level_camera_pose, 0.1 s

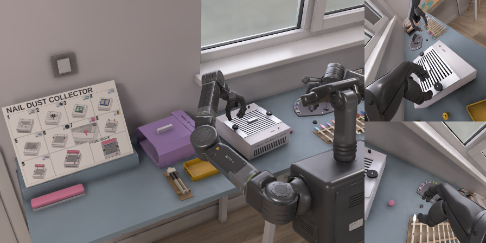R 548 954 1492, 0 100 -1, -8 1 100, 40, tips 15 20 124, 24 74 125, 6 75 126, -10 40 66, -21 39 60. L 204 962 1417, 0 100 -1, -86 0 -50, 33, tips 15 -23 124, 24 -72 125, 6 -71 125, -10 -41 66, -21 -39 60. Base. Camera 1099, -1 57 82, 100 2 0
R637738623500600499492501600040t500500500i500500500m500500500r500500500l500500500 L551741604500600499414500450033t500500500i500500500m500500500r500500500l500500500 B500500500

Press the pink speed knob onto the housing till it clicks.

R629740635500600500484500599040t500501500m500499500 L545738610499600499421499439035t500502500i500501500m500500501l500500499
